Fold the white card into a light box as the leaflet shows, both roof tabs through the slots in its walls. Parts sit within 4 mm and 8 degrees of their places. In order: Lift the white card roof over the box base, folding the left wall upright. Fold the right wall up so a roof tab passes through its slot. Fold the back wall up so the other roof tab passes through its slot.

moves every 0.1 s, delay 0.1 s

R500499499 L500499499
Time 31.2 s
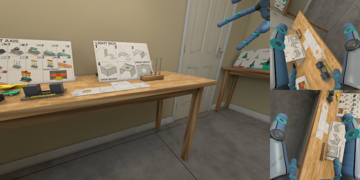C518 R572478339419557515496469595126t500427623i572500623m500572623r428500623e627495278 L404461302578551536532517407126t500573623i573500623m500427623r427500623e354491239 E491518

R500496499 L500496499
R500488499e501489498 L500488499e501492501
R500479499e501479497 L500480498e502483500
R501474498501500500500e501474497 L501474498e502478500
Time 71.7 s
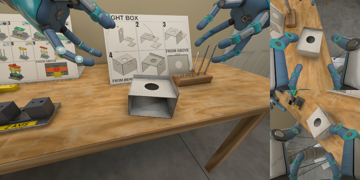C532 R540507318421562495562578490075t500456623i544500623m500545623r456500623e619506268 L476506310584555506544440433086t500549623i549500623m500450623r450500623e383515273 E500532

R500499499
hold
hold
hold
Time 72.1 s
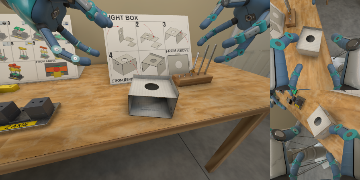C532 R541507318421562495562578490075t500456623i544500623m500545623r456500623e620506267 L476506310584555505544440433086t500549623i549500623m500450623r450500623e382515272 E500532

hold
hold
hold
hold
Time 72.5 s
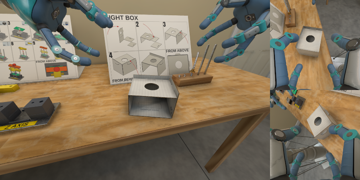C532 R540507318421562495562578490075t500456623i544500623m500545623r456500623e620506267 L476506310584555505544440433086t500549623i549500623m500450623r450500623e382515272 E500532

hold
hold
hold
hold
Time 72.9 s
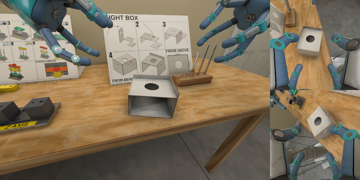C532 R540507318421562495562578490075t500456623i544500623m500545623r456500623e620506267 L476506310584555505544440433086t500549623i549500623m500450623r450500623e382515272 E500532

done
